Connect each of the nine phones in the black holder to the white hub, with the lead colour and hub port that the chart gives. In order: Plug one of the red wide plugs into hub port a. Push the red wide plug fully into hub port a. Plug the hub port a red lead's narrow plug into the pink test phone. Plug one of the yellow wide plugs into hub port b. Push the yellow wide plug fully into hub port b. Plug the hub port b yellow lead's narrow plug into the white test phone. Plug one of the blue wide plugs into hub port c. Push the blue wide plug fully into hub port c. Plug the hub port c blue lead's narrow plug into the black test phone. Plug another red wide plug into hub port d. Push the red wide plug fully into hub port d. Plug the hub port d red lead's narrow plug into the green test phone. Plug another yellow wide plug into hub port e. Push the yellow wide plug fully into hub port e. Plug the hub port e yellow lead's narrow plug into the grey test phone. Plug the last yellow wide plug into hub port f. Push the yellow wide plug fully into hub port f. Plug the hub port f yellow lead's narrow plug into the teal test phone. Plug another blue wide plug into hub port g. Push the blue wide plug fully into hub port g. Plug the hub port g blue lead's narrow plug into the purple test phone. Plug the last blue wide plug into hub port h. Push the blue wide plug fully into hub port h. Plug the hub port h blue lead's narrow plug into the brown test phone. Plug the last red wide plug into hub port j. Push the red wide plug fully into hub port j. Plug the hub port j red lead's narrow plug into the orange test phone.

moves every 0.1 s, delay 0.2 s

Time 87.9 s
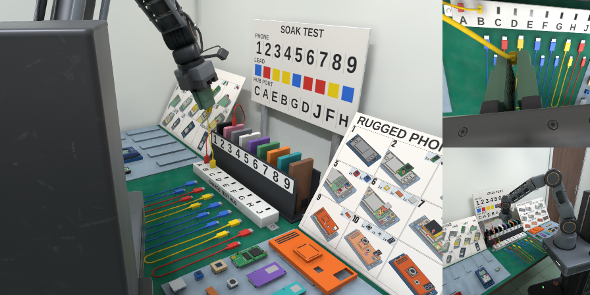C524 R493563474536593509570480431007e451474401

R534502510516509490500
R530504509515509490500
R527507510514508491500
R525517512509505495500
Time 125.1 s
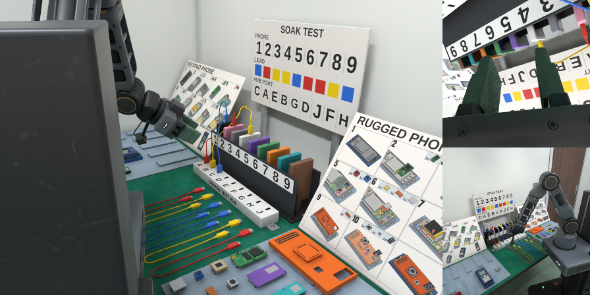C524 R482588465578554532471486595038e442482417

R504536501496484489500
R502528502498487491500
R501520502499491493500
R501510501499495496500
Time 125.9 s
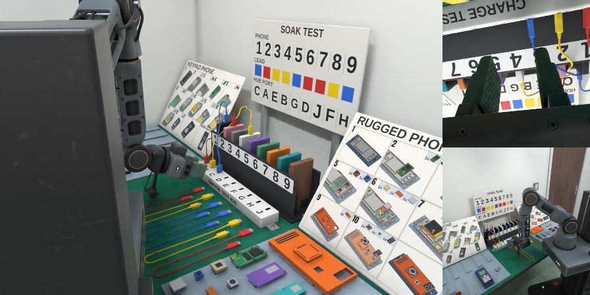C524 R484605466576542549446500584038e446500434

R494537498496498507500
R495536498496498506500
R497523499
R499513499
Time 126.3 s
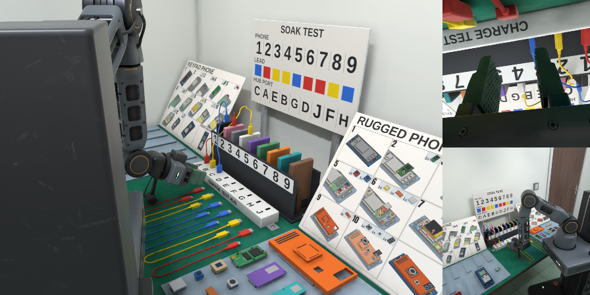C524 R483615466573548548445500583038e446507438

R500508500
hold
R500503500499500501474
hold
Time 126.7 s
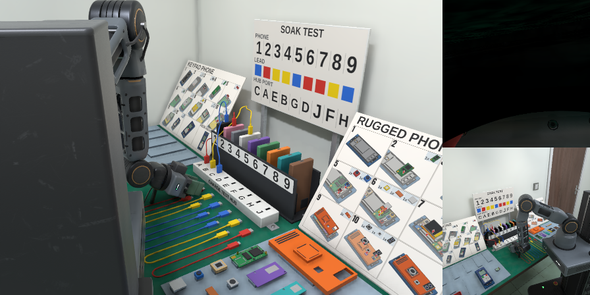C524 R482620465572549549444500583026e447510440

R499502502500500501500
hold
hold
hold
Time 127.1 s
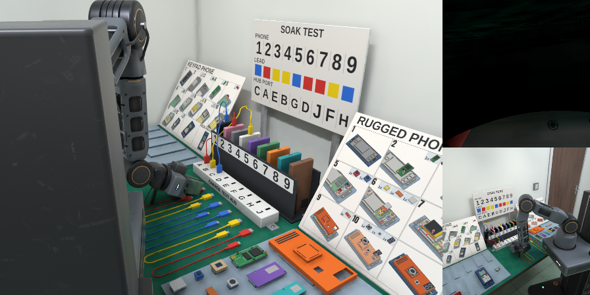C524 R483620465572550548445500583015e447510440

R500488502501504507500
R500475502501508514500
R501468501501511516500
R501470500501512516500
R502473501501512516500
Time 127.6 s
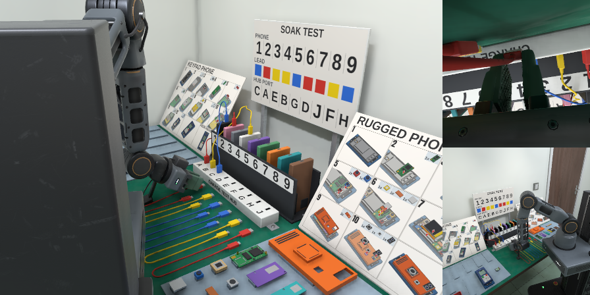C524 R482613466569558543451493587015e447498432

R503476501501512516500
R504479501501512515500
R504481501502512515500
R505484501502512515500
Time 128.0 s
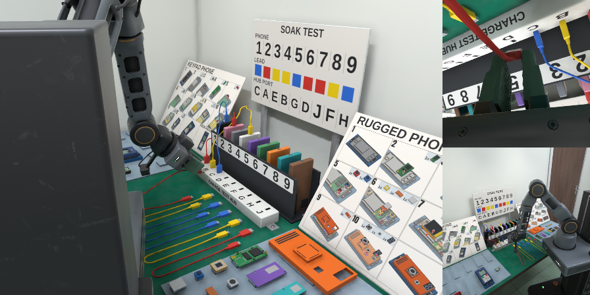C524 R483601466559574531473482595015e449485420

R506486501502512515500
R506489501502512515500
R506491501503513515500
R507493501504513515500
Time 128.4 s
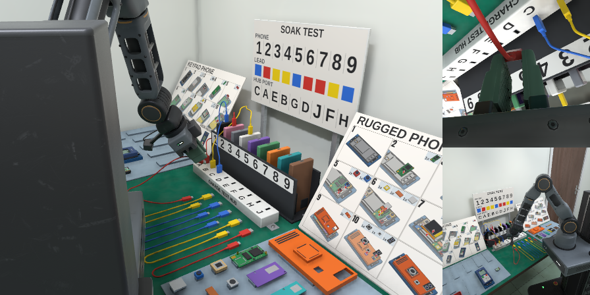C524 R485596466548584525492476597015e451480412

R508495502504513514500
R508498501504513514500
R508500501504512514500
R508502500505512514500
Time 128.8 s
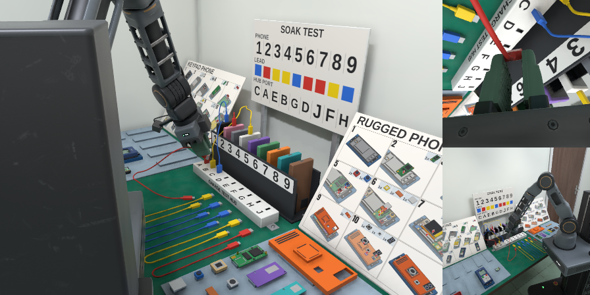C524 R488593467534592522516472595015e455479409

R509503501505513515500
R509505501505513515500
R509506501506512514500
R509508501507512514500
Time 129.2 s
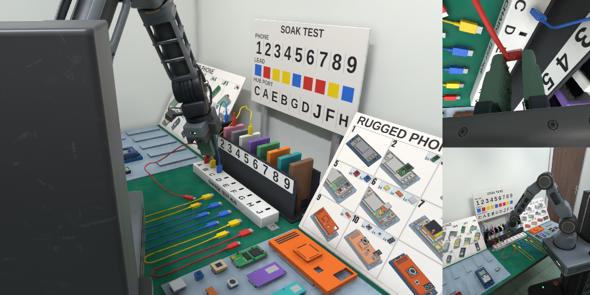C524 R492594468518596523539472588015e460480409

R509509501507512514500
R509510502507512514500
R509510502507512514500
R509511501508511514500
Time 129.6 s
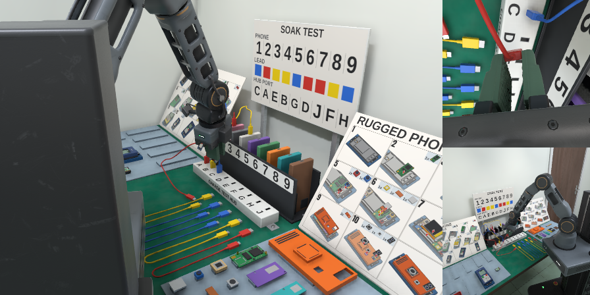C524 R496598468501595531561475575015e467483410

R509512501508511514500
R509513501508511514500
R508514502508511514500
R508514502506508510500
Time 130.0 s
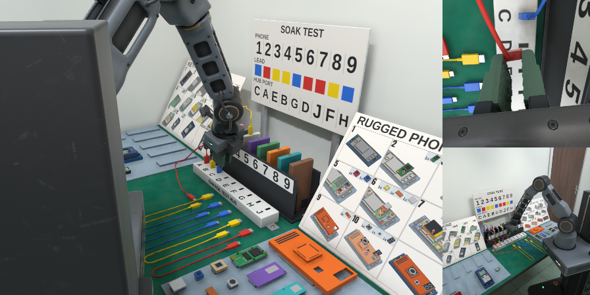C524 R500602469490591540575481563015e475488411

R507513502503505506500
R504508502
hold
R500500500501500500500
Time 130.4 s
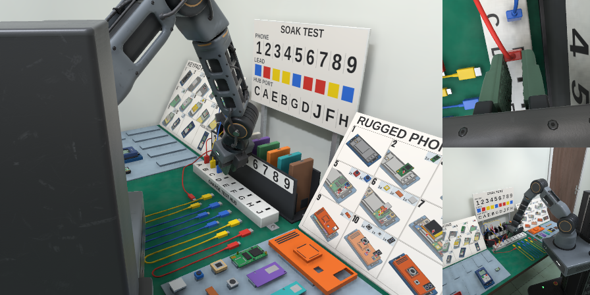C524 R503608470482586548583488554015e481494413

hold
hold
R500504500
R500507500
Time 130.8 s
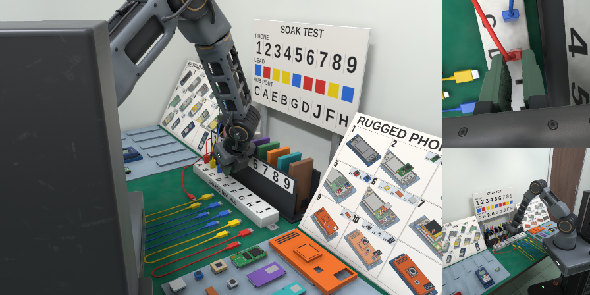C524 R503608470482586548584487553015e481494413

R500508500
R500505500
R499504501
R499503501
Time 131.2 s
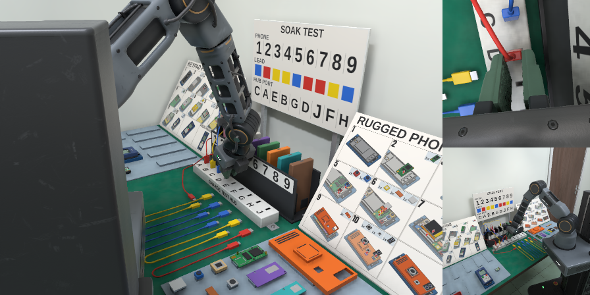C524 R503611470482586548584487553015e482495414

R499505501
R499507500
R499508500
R499508500
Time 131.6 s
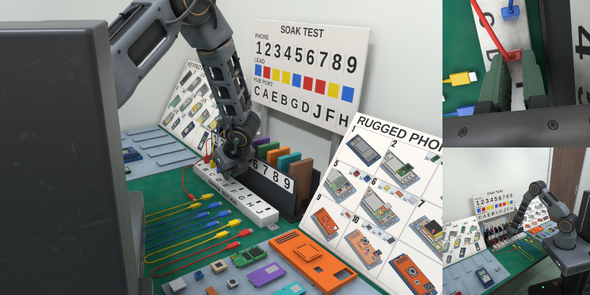C524 R503612470483586549584487553015e482496414

hold
R498507500498500500500
hold
hold
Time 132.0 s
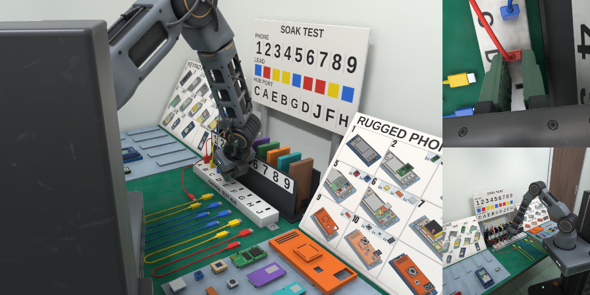C524 R503612470482585549584486553015e483497414

R498504500
R498502500498500500510
R498502500498500500508
hold
hold
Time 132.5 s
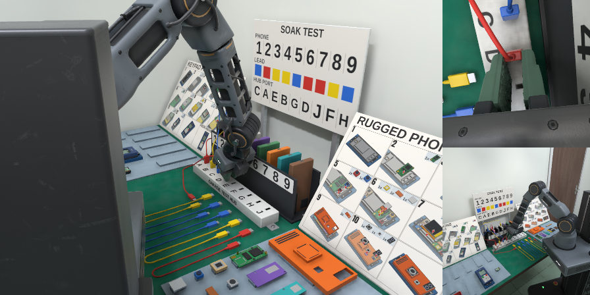C524 R503612470483586548584487553015e482496414

hold
R500499500
R500498501
R496490506503500496500
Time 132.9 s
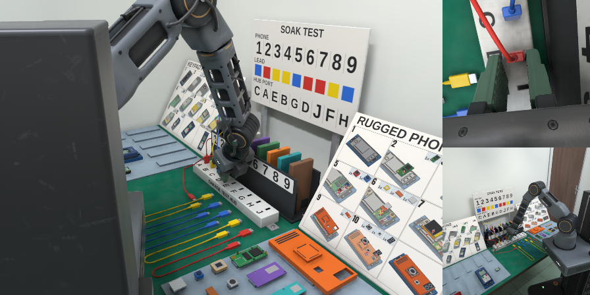C524 R503613470483586548584487553023e482496415

R492482512505500493500
R491481512
R493487510501500498486
R497494506
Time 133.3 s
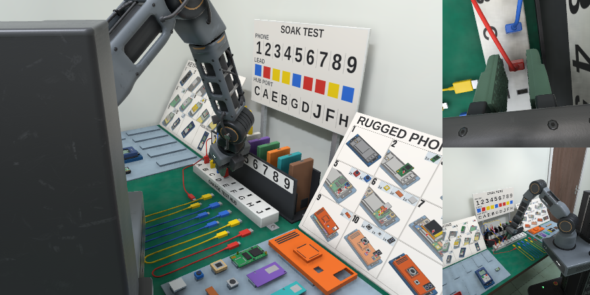C524 R500606474488585552583480553023e478492414

R500499502
R502501500
R503503500
R502505501
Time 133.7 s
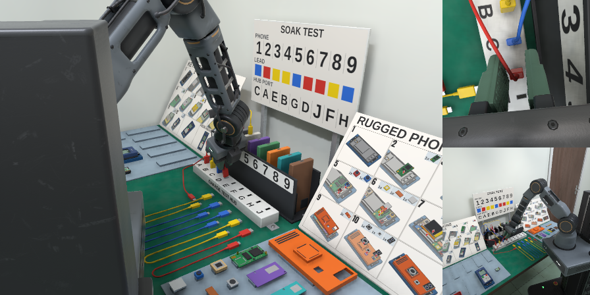C524 R500606475488585552583479553008e477492414

R502507501
R501508501
R501511502
R501512503
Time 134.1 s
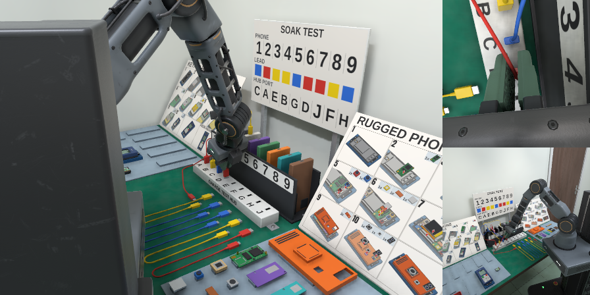C524 R500607475488585552583479553008e478493415

R500511502
hold
hold
hold
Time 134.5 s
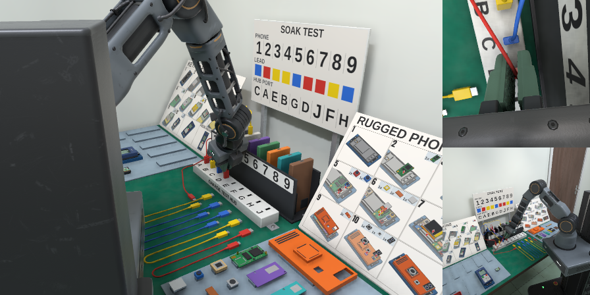C524 R500608475488585552583479552008e478493415

R499504502500500500521
R499497500
R499491495
R499486489499500500521
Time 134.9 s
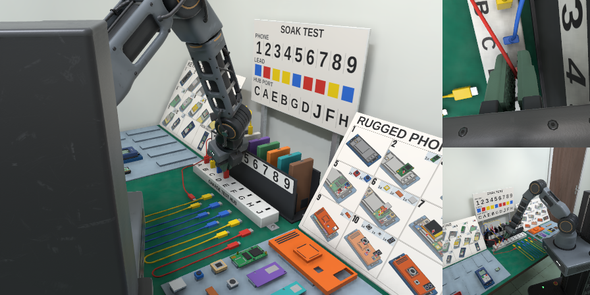C524 R500607475488585552583479552016e477493415

R497487487496500502500
R494491489492500504500
R489493487487500505500
R486492485483500505500
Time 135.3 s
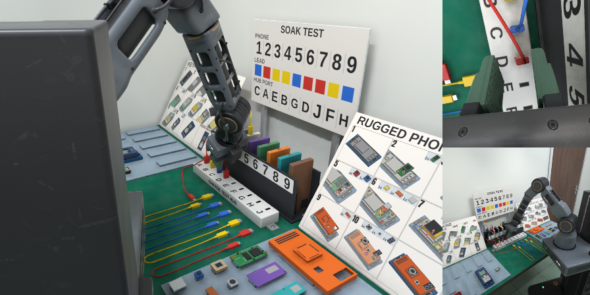C524 R499602470486587547583484553032e475488411

R485492484481499504500
R485495484480498502500
R486497486480498500500
R487498487481497498500
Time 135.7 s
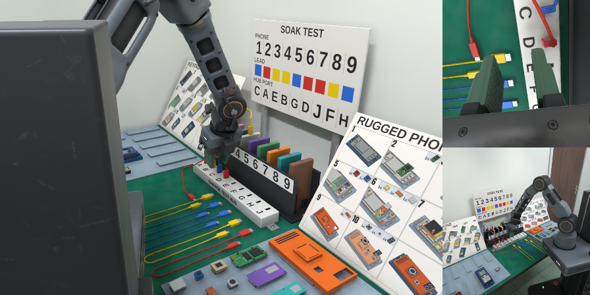C524 R493599464481596523583503556032e471485410

R488499489481497496500
R489501491481497494500
R490502492482497492500
R490503493483497491500
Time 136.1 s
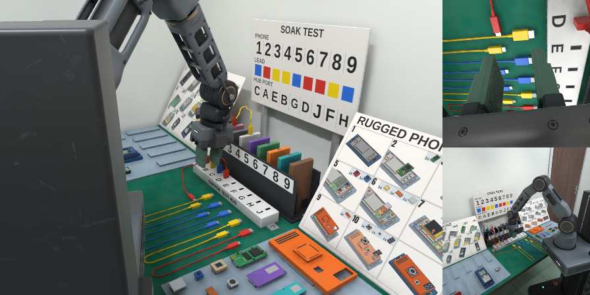C524 R487599458488599492581514557032e466485413

R491503494484497490500
R492504495484497489500
R493505496484498488500
R494505498485498488500
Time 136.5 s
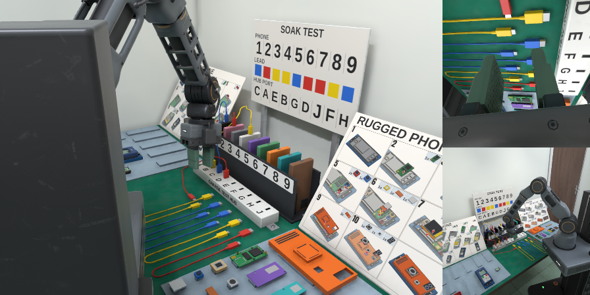C524 R484600456502596472581515557032e461488419

R494505498485498488500
R494505498486499487500
R495506498486499486500
R495507499486499486500
